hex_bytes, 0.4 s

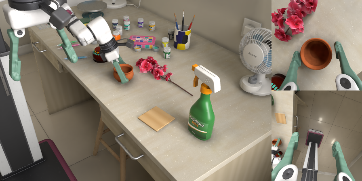R -182 283 482, 0 100 0, -82 0 -57, 100. L -54 603 960, 39 92 3, 8 0 -100, 100. Camera 637, -1 59 81, 100 1 0

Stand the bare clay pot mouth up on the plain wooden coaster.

80080080080080080000080E7FD80E800800800452
